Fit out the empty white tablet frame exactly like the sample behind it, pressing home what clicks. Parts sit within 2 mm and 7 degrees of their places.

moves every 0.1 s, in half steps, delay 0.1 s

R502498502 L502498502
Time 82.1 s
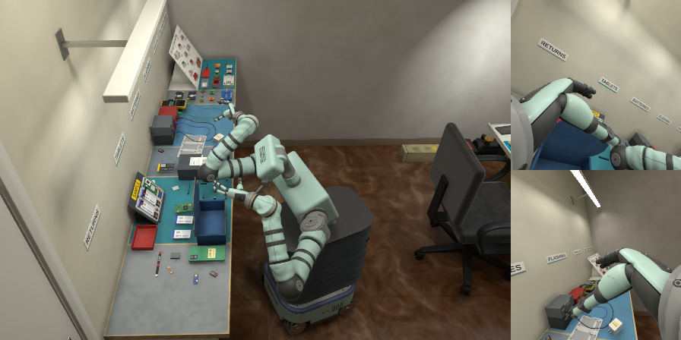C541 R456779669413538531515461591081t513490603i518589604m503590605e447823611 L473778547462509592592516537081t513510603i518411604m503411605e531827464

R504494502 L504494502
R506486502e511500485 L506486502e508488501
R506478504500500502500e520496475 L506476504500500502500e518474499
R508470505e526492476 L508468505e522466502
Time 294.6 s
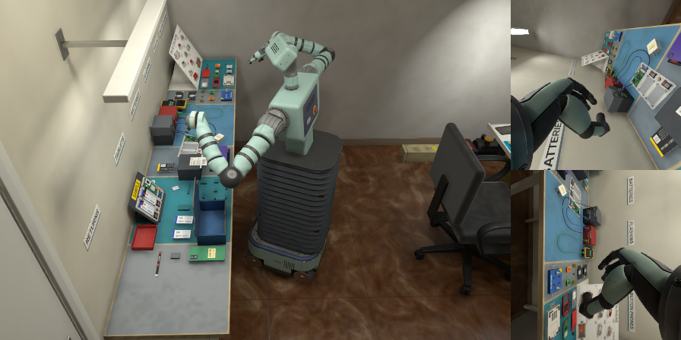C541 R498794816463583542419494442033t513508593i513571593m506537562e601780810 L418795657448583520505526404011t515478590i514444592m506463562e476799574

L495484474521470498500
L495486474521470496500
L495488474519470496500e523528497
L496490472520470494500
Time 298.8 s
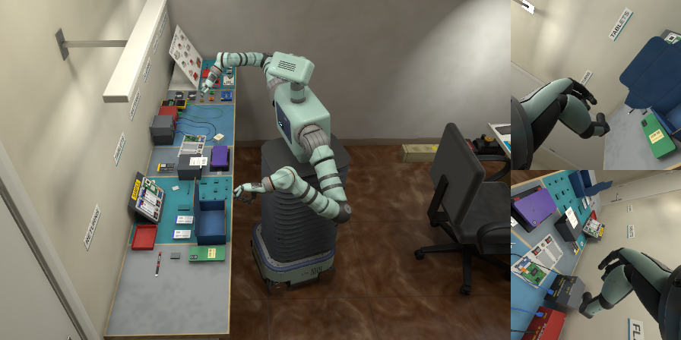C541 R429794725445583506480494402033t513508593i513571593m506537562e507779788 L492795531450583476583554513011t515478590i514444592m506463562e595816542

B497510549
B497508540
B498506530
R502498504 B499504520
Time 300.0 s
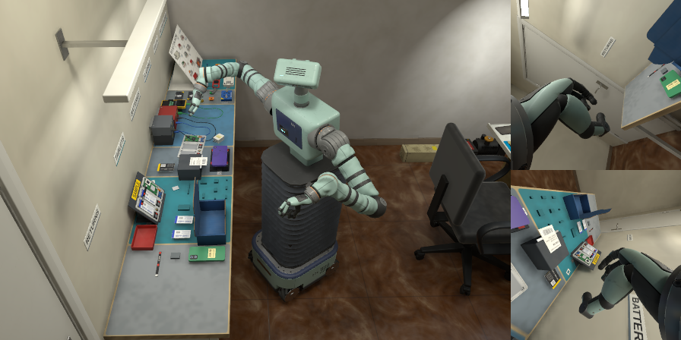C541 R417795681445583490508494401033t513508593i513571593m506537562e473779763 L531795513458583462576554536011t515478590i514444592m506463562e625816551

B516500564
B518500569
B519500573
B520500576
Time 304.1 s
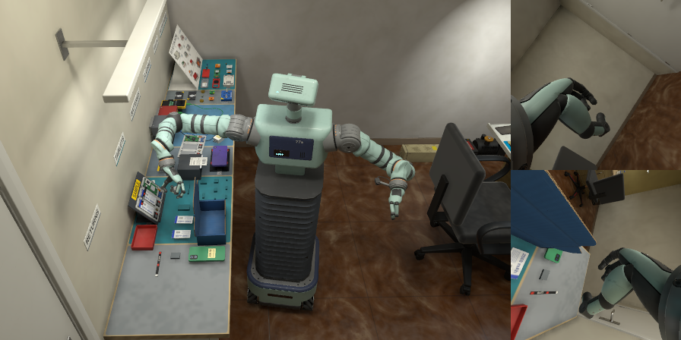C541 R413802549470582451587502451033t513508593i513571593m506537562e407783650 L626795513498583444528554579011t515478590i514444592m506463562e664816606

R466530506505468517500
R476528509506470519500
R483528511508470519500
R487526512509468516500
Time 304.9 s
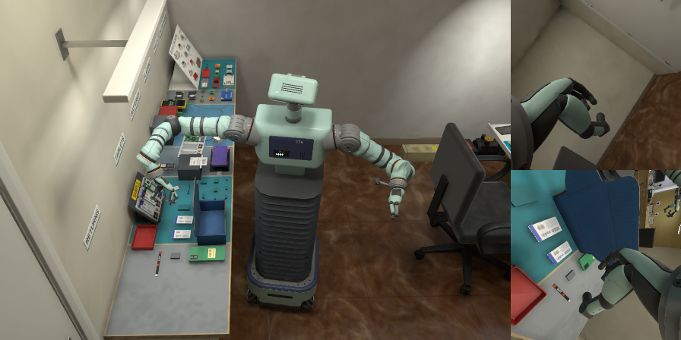C541 R406815553476582448596526496033t513508593i513571593m506537562e406783644 L626795513498583444528554579011t515478590i514444592m506463562e664816606

R505522515514468513500
R506522515514468513500
R509522516514468511500
R511524517515468508500
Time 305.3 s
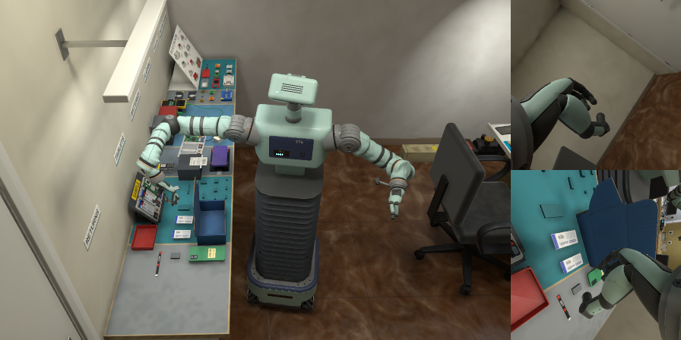C541 R407822556482585451590535526033t513508593i513571593m506537562e405779640 L626795513498583444528554579011t515478590i514444592m506463562e664816606

R511524517517468508500
R511522517517468508500
R513522517517468508500
R515522516516468506500
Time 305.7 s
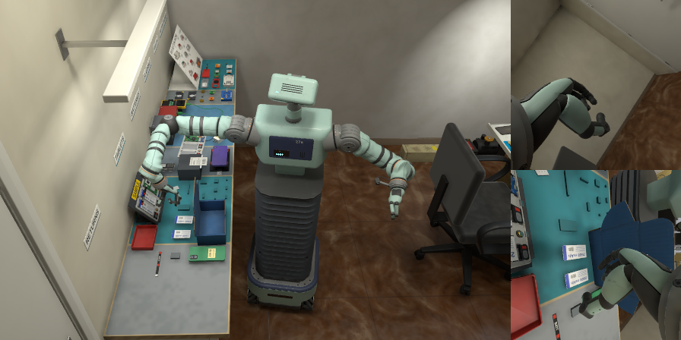C541 R410828560488590459578534552033t513508593i513571593m506537562e405775635 L626795513498583444528554579011t515478590i514444592m506463562e664816606

R515522516516468504500
R513522517518468503500
R515522516518468503500
R517524516517468501500
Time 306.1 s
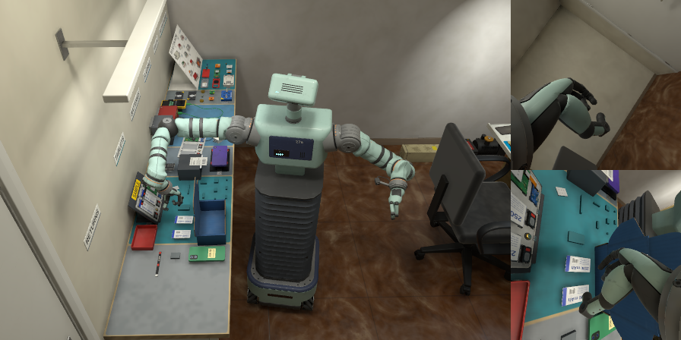C541 R413834564494595469561528574033t513508593i513571593m506537562e405776629 L626795513498583444528554579011t515478590i514444592m506463562e664816606

R515524516516468499500
R515524516515466500500
R515524516514466498500
R515526516516468497500
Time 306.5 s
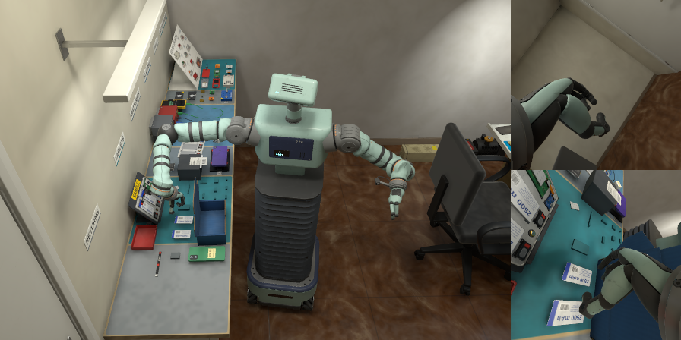C541 R416840567502598480540518590033t513508593i513571593m506537562e405781624 L626795513498583444528554579011t515478590i514444592m506463562e664816606

R515528514516468497500
R513528515514468498500
R513528515513468496500
R510528514512470497500e504512478
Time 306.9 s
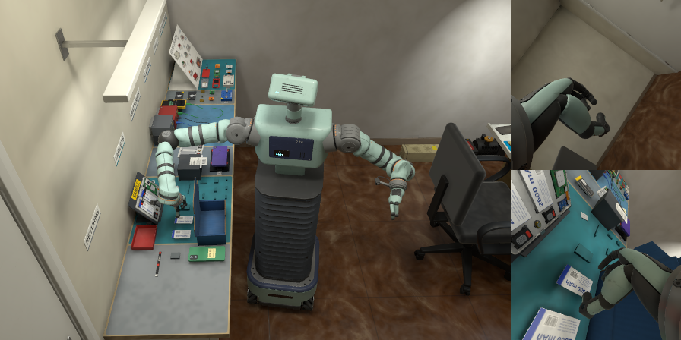C541 R419847570508599493517506598033t513508593i513571593m506537562e405786619 L626795513498583444528554579011t515478590i514444592m506463562e664816606

R506526513510474497500e503502480
R503518510506484498500e502500485
R500510506502492499500
R499506504502496499500
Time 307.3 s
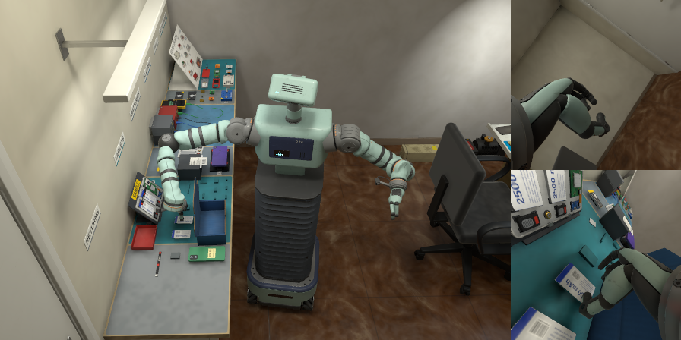C541 R420852572510600499503501600033t513508593i513571593m506537562e406787617 L626795513498583444528554579011t515478590i514444592m506463562e664816606

hold
R501500502500498500500
hold
hold
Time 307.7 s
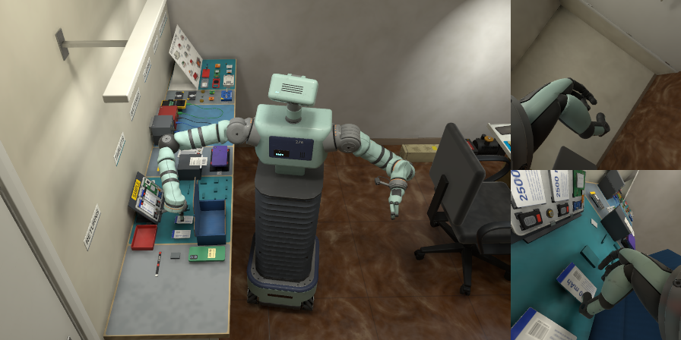C541 R420853573510599500501500600033t513508593i513571593m506537562e406787616 L626795513498583444528554579011t515478590i514444592m506463562e664816606

hold
R501508496500498500500
R499520490
R500522492
R501520498
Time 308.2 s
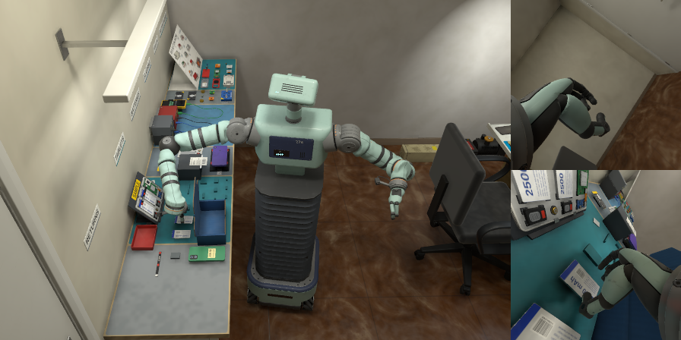C541 R420856571510599500500500600033t513508593i513571593m506537562e407791614 L626795513498583444528554579011t515478590i514444592m506463562e664816606

R501516502
R501512504
R501508502
R501504502
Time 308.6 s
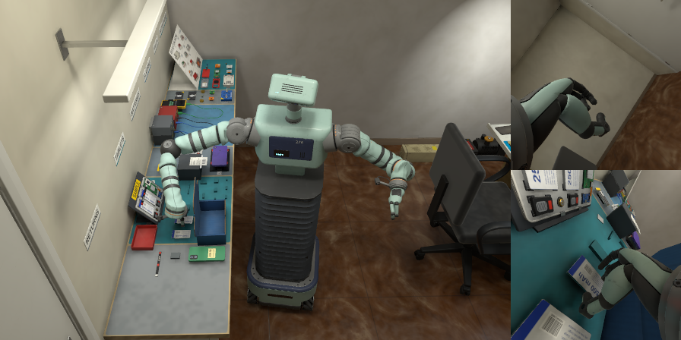C541 R420860571510599500501500600033t513508593i513571593m506537562e407794614 L626795513498583444528554579011t515478590i514444592m506463562e664816606

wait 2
R501498502
hold
Rt500502498i500497498
Rt501505498i501495499
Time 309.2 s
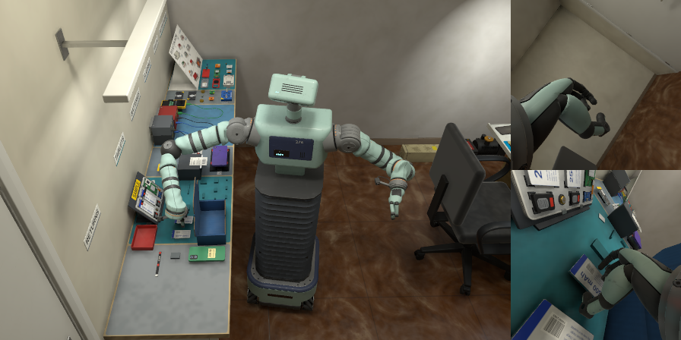C541 R420860571510599500500500600033t513508592i513570592m506537562e408794614 L626795513498583444528554579011t515478590i514444592m506463562e664816606

R501498502
Rt500504499i500495500
Rt500505500i500495500
Rt500502500i500499500
Ri500498499
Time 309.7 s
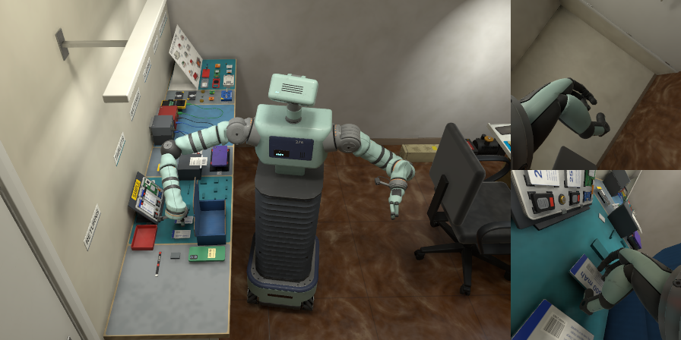C541 R420860571510599500500500600025t513513591i513565591m506537562e407794614 L626795513498583444528554579011t515478590i514444592m506463562e664816606

Rt500503499i500496498m500500498
Rm500500497
R501492502t500504499
R501486502m500500497
R501482502t500505499i500495499
R501480502m500500497
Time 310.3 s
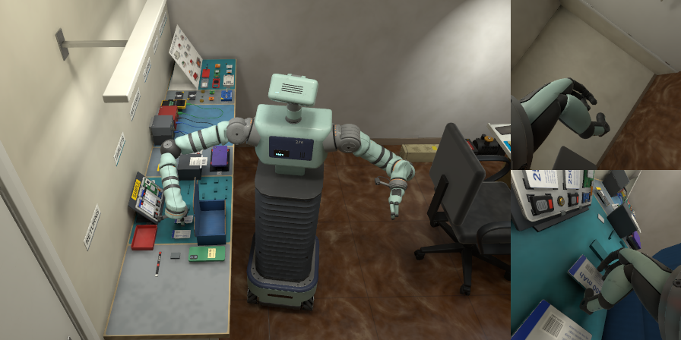C541 R420859571510599500501500600025t513513591i513565591m506537558e407792614 L626795513498583444528554579011t515478590i514444592m506463562e664816606

R499478502
R501476502
R500476500i501495499m500500498
R501478502
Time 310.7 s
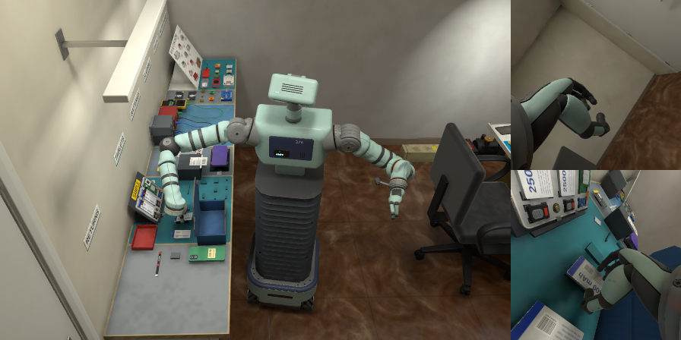C541 R420855571510599500500500600025t513514591i513565591m506537556e407789615 L626795513498583444528554579011t515478590i514444592m506463562e664816606

R501486502
Rm500501498
hold
hold
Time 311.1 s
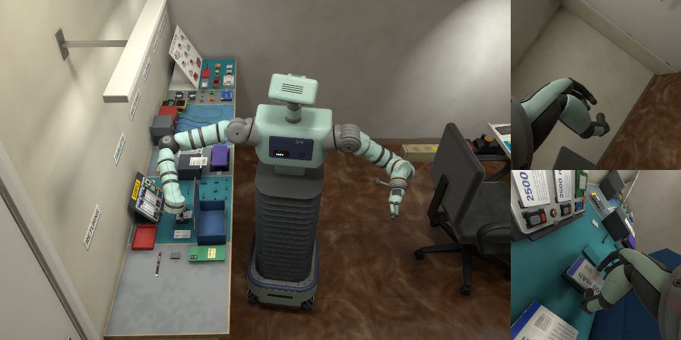C541 R420852571510599500500500600025t513514591i514565591m506537553e406787615 L626795513498583444528554579011t515478590i514444592m506463562e664816606

R497492497500506500500
R496488493500514500500
R495490491499522498500
R497492490501528498500
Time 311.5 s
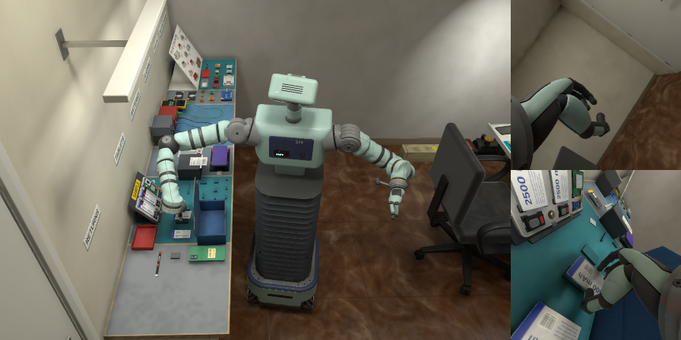C541 R419851569511599499511500599025t513514591i514565591m506538553e406786614 L626795513498583444528554579011t515478590i514444592m506463562e664816606

R497490490501532498500
R499490490501536498500
R499490490501538498500
R499490490501538496500
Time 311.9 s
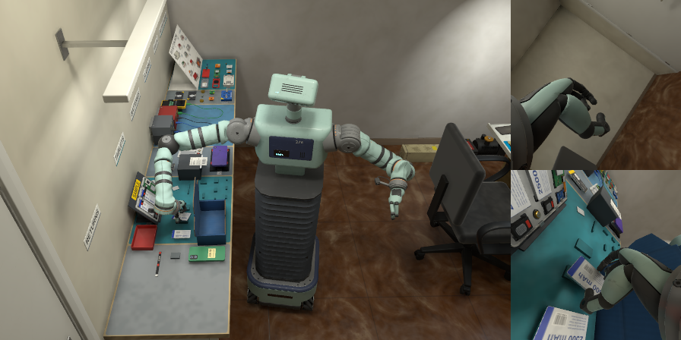C541 R419850566512599498537498593025t513514591i514565591m506538553e406785613 L626795513498583444528554579011t515478590i514444592m506463562e664816606

R499490488501538496500
R499490488501536496500
R499488490501536496500
R499488490501538498500
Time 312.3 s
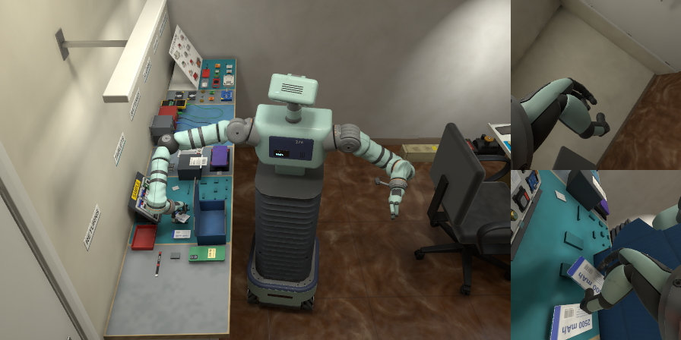C541 R418848563514599495562495579025t513514591i514565591m506538553e406785614 L626795513498583444528554579011t515478590i514444592m506463562e664816606

R499488490501538498500e500512513
R499486488501536496500e504546520
R497486488501536496500e506554521
R497486490503538495500e505536517
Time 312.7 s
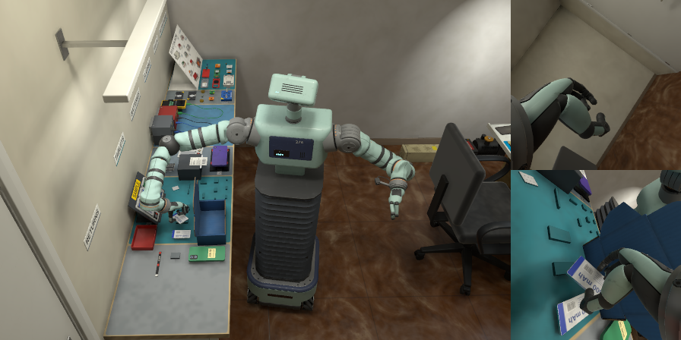C541 R418846561515599492579493561025t513514591i514565591m506538553e406789616 L626795513498583444528554579011t515478590i514444592m506463562e664816606

R497482490503538495500e501516512
R499480488501536496500e498498515
R499480488501536496500e498496513
R496478487501538496500e496492516
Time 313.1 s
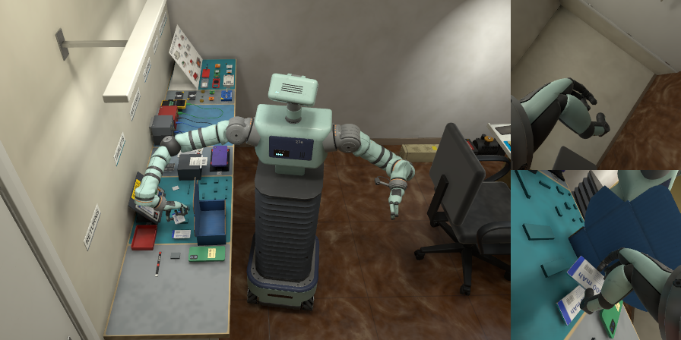C541 R417842557516598489594489532025t513514591i514565591m506538553e406793621 L626795513498583444528554579011t515478590i514444592m506463562e664816606

R496476487501538496500e497492518
R496476487501536496500e497490520
R496474487501536496500e497488518
R496472487503538495500e498488521
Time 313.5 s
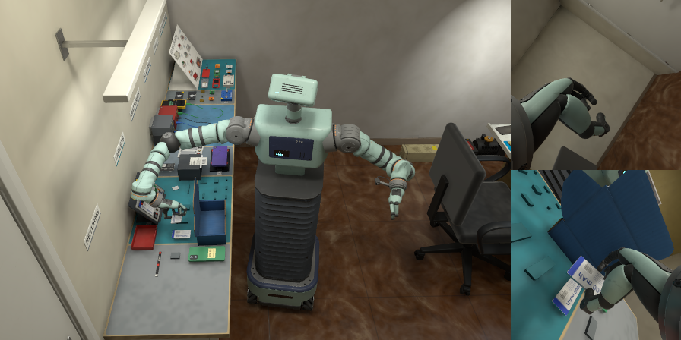C541 R416837554515598485599485504025t513514591i514565591m506538553e406790625 L626795513498583444528554579011t515478590i514444592m506463562e664816606

R498468486502538493500e499500519
R496466487500536494500e502514520
R496464487501536496500t501504499i500495499e503518518
R495462485503538495500
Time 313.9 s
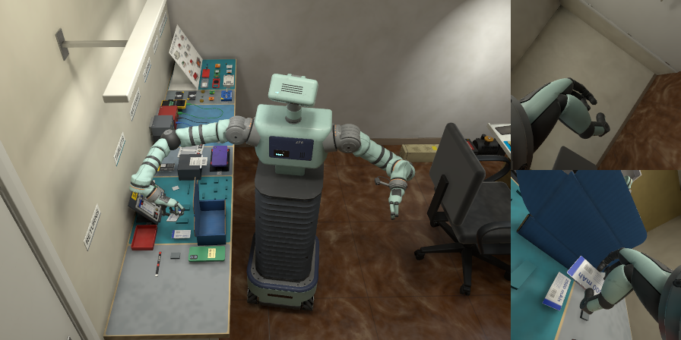C541 R415831550515597483596482479025t513514591i514565591m506538553e406791629 L626795513498583444528554579011t515478590i514444592m506463562e664816606

R495458485502538493500
R495454485502536493500e500500515
R497448484503536495500e500498513
R497444484503536495500
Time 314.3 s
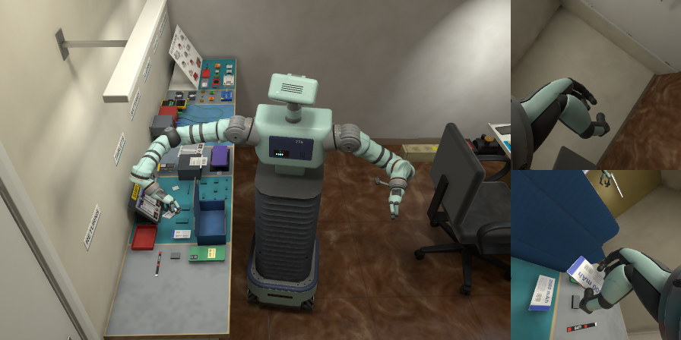C541 R414820546514597481583478449025t514514591i513565592m506538553e406790633 L626795513498583444528554579011t515478590i514444592m506463562e664816606

R500438485503536495500
R505434488503536495500
R507434490501530496500
R508440493501524496500
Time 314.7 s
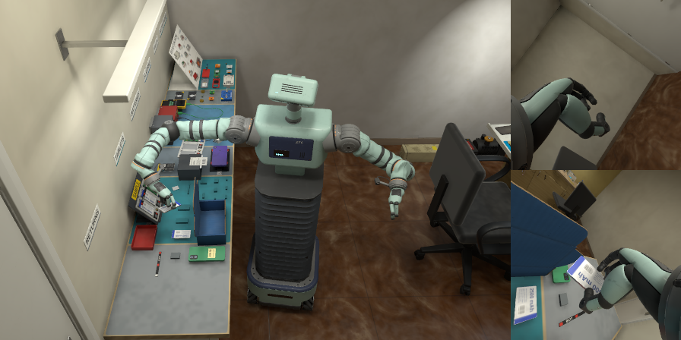C541 R414807542512597480566477428025t514514591i513565592m506538553e405781636 L626795513498583444528554579011t515478590i514444592m506463562e664816606

R507464496
hold
R501496502
hold
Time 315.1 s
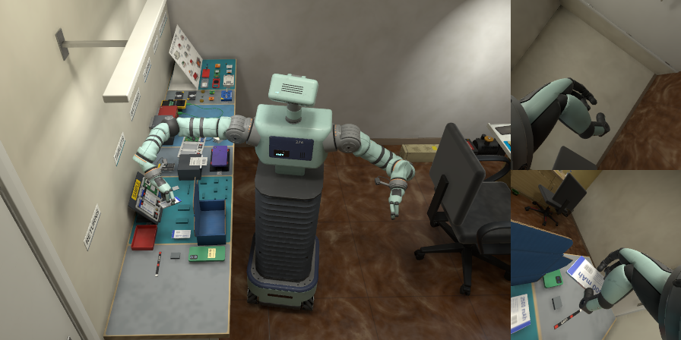C541 R415803542512597480562477425025t514514591i513565592m506538553e405779637 L626795513498583444528554579011t515478590i514444592m506463562e664816606

R501496504500502500500
B500501497
R501498502500500500500 B501502490
B502503482
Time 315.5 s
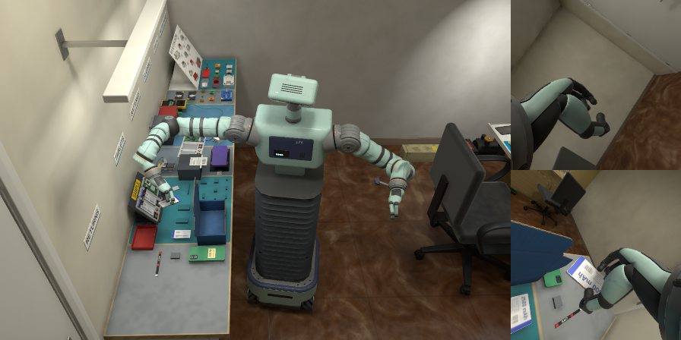C541 R414803543512597479560477424025t514514591i513565592m506538553e405779639 L625795512497583444529554579011t515478590i514444592m506463562e664816604

B503505475
B504506468
B504507461
B505509455
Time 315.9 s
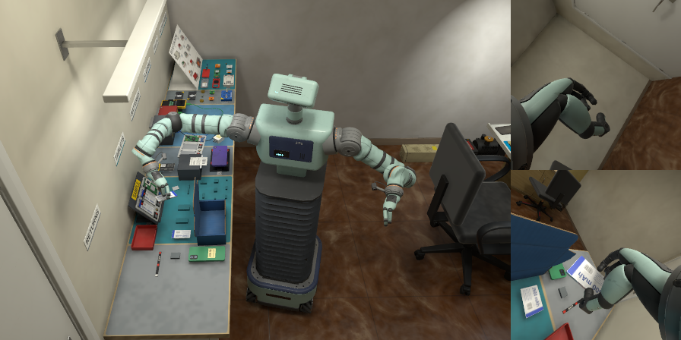C541 R409803552510597479554477419025t514514591i513565592m506538553e408779646 L617795504492583445535554576011t515478590i514444592m506463562e664816595

B506510449
B506511444
B506511439
B507512434
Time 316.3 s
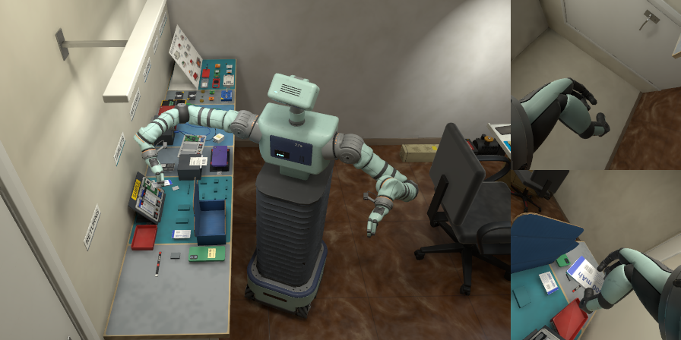C541 R401803575506597477538477410025t514514591i513565592m506538553e418779669 L596795488482583447549554568011t515478590i514444592m506463562e658816567

B508513430
R501496502 B509514426
B509515423
B509515421
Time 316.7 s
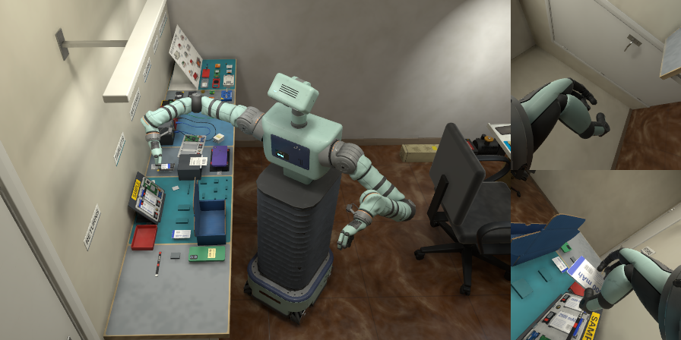C541 R396803603500597476517477404025t514514591i513565592m506538553e434779691 L567795475471583452563554555011t515478590i514444592m506463562e645816537

B510515419
B510515418
B509515418
B509515418
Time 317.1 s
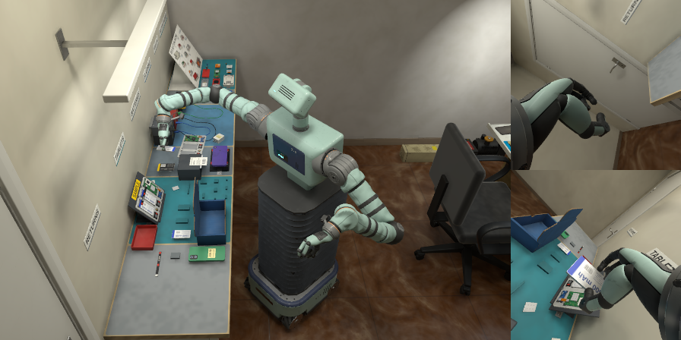C541 R399803635494597477492477403025t514514591i513565592m506538553e458779711 L532795468460583461575554538011t515478590i514444592m506463562e624816509

B509515420
B509515422
B509514424
B509514426
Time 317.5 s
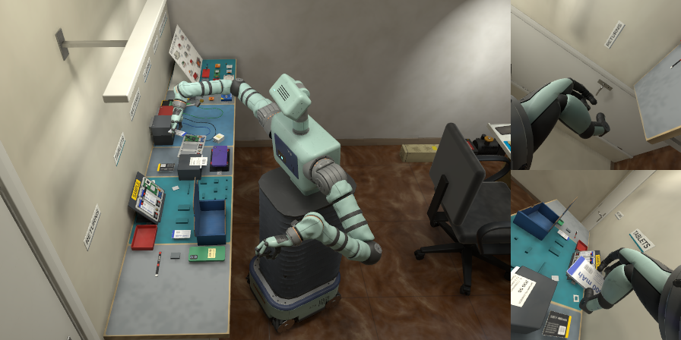C541 R408802661490597479471476407025t514514591i513565592m506538553e478779721 L502795470452583471581554521011t515478590i514444592m506463562e604816492

Rt499504499 B508513430
B508512435
B507511440
B506511444
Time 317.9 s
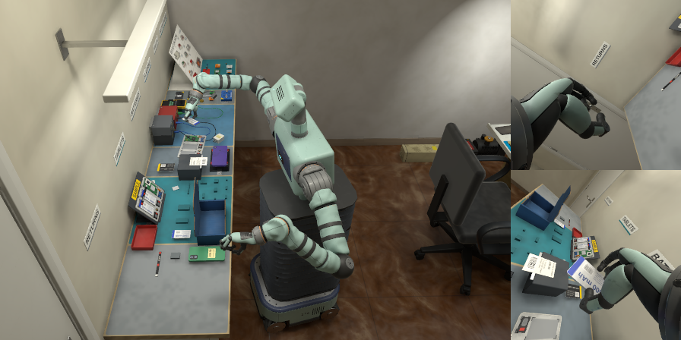C541 R423802686485597482450477416025t513514591i513565592m506538553e509779729 L470795478447583483584554501011t515478590i514444592m506463562e570816475

B505510450
B505508456
B504507462
B503506469
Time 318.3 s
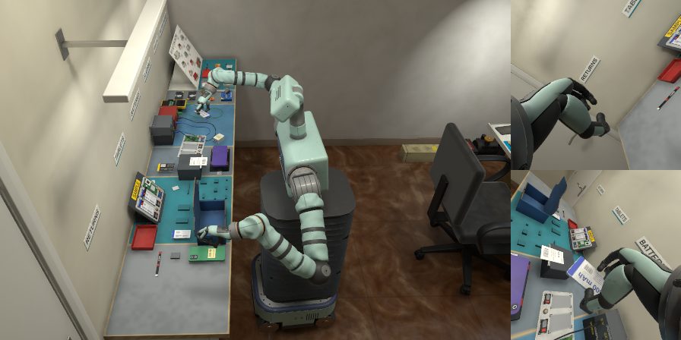C541 R436802699483597484439477424025t513514591i513565592m506538553e526779729 L453795487445583490583554490011t515478590i514444592m506463562e551816469

B503505476
B502503483
B501502491
hold
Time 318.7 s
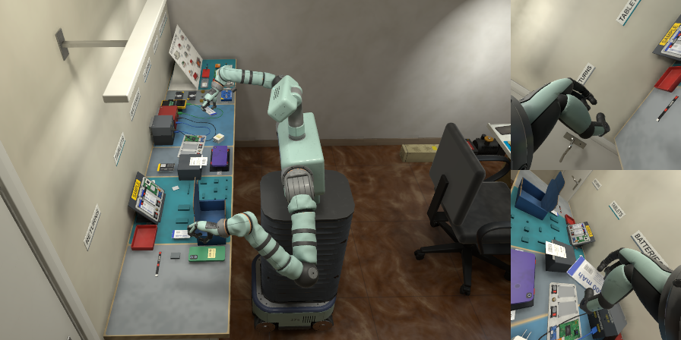C541 R441803704482597485435477428025t513514591i513565592m506538553e533779729 L446795491444583493583554485011t515478590i514444592m506463562e544816468

hold
R478510501500510500500
R454524504498522498500
R448530503496530499500
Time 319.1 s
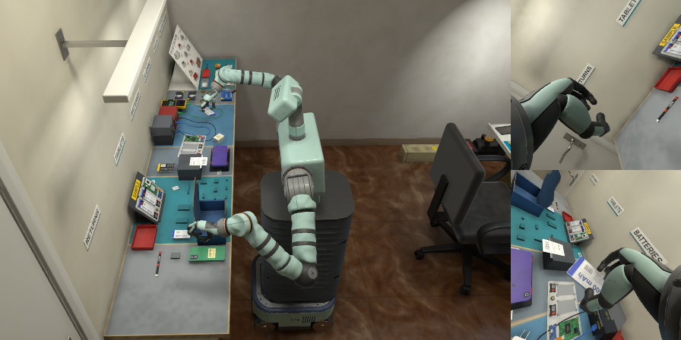C541 R436805704481597486429477433025t513514591i513565592m506538553e530778729 L446795491444583493583554485011t515478590i514444592m506463562e544816468

R452532502498534498500
R460530501498536498500
R466528500496538499500
R472526500496538499500
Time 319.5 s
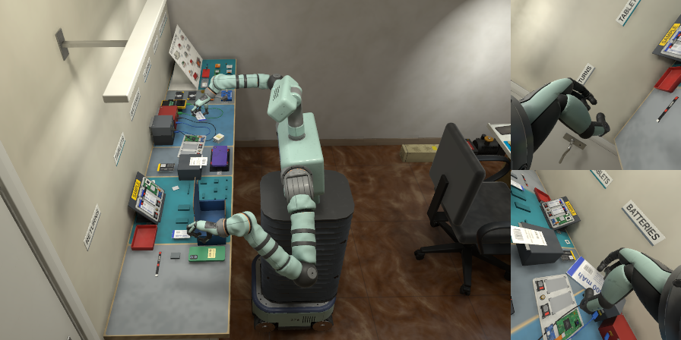C541 R426813705480597488414477455025t513514591i513565592m506538553e526776728 L446795491444583493583554485011t515478590i514444592m506463562e544816468

R476526499498536498500
R478524501498536498500
R480524501496536499500
R484522498496536499500
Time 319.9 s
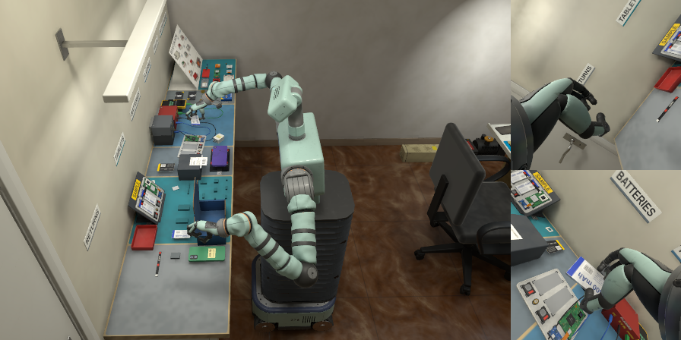C541 R421819706480598491405478478025t513514591i513565592m506538553e524773728 L446795491444583493583554485011t515478590i514444592m506463562e544816468

R486522498498536496500
R488522500498536496500
R490522499496536499500
R490520499496536499500
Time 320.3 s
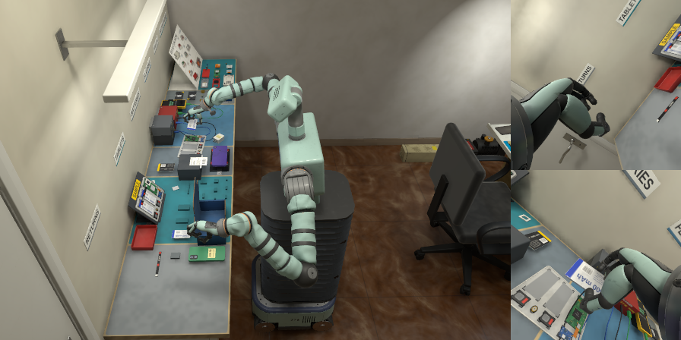C541 R417825705480598494402481508025t513514591i513565592m506538553e519777727 L446795491444583493583554485011t515478590i514444592m506463562e544816468

R490520497498536498500
R492520497498536498500t501504500i501497500
R492520499496536497500t500499501i500499501m499499510
R494520499496534497500t501502501i501496501
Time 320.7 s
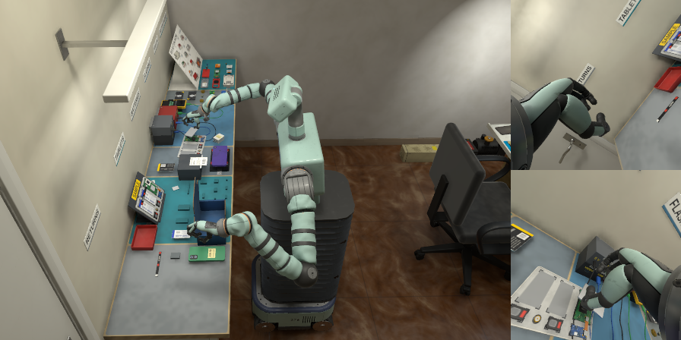C541 R415830705481598497407483532017t514518590i514559591m506538553e515783726 L446795491444583493583554485011t515478590i514444592m506463562e544816468

Rt500503501i500496501
Ri500495500
Rt500504500i500495500
Rt501504500i501495500
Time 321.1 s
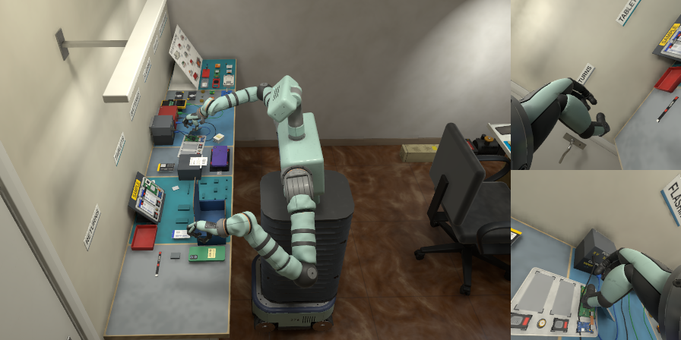C541 R414832705481598498411484543011t514521591i515554592m505537562e512788725 L446795491444583493583554485011t515478590i514444592m506463562e544816468

Ri501495500
Rt501503500i501495500
Rt500503500i500495500
Rt500503500i500495500
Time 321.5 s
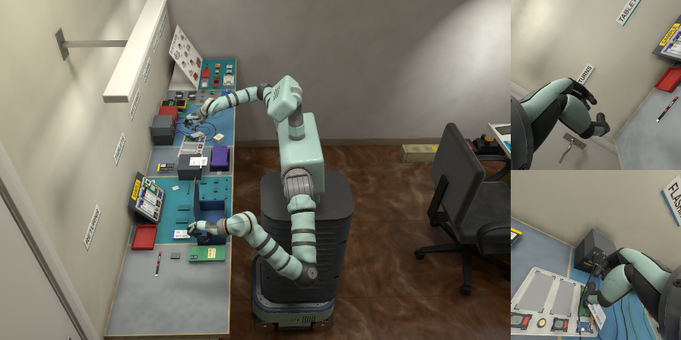C541 R414832705481598498411484542004t515526591i516548592m505537562e512788725 L446795491444583493583554485011t515478590i514444592m506463562e544816468

Rt500503499i500495499
Rt500503499i501495499
Rt500504499
R503502508496504501500t500498500i499509500
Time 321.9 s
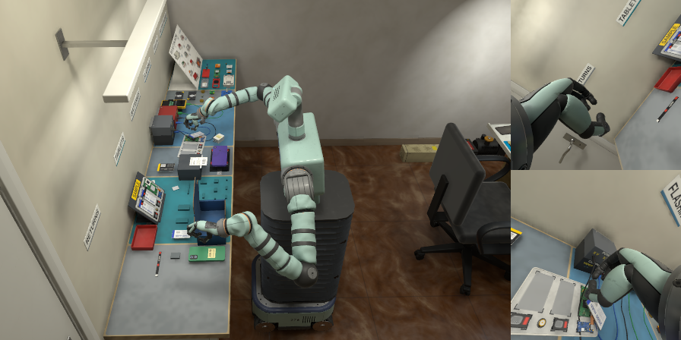C541 R414832705481598498411484542000t515529590i516543591m505537562e512788725 L446795491444583493583554485011t515478590i514444592m506463562e544816468

R507516527488510503500t500491500i498515500
R510526547482514504500t498485500i497519500
R513528557476518505500t498483501i497519500
R515528559474520505500t498486502i498514502
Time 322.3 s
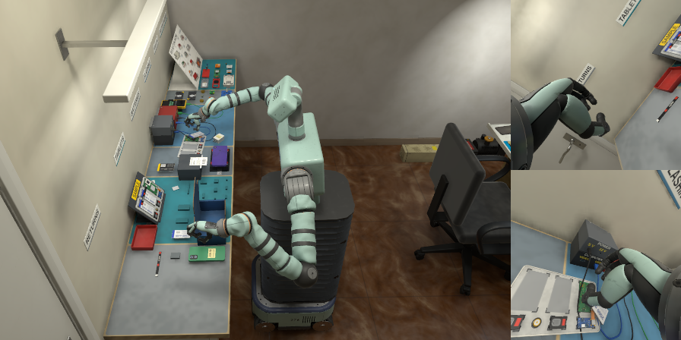C541 R416838714478597487416488553021t513516591i513563592m505537563e517788726 L446795491444583494583554485011t515478590i514444592m506463562e544816468

R514528561472520506500
R513528559472520506500t500496501
R515530555472520504500i500501500
R514530549472518504500
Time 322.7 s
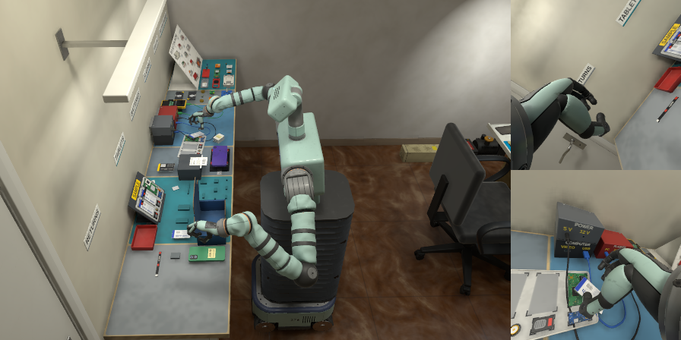C541 R418844726472591470426499567033t513508592i512571594m505537563e521790727 L446795491444583493583554485011t515478590i514444592m506463562e544816468

R511528543476516503500
R510526531482512500500
R506520517490506499500
R503512508494504501500
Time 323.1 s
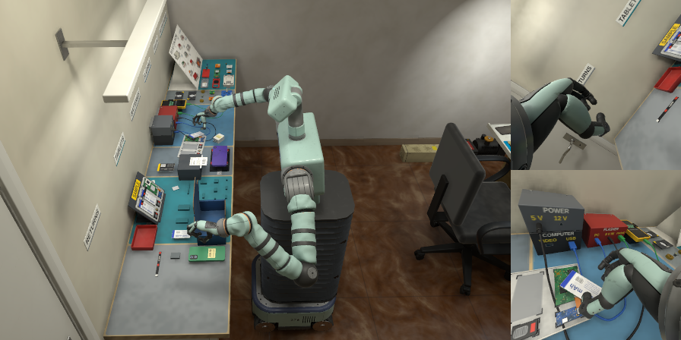C541 R420851733468586460432508573033t513508592i512571593m505537563e522793726 L446795491444583493583554485011t515478590i514444592m506463562e544816468

R502506502
R502502500
R502500500500500500500
R502498500
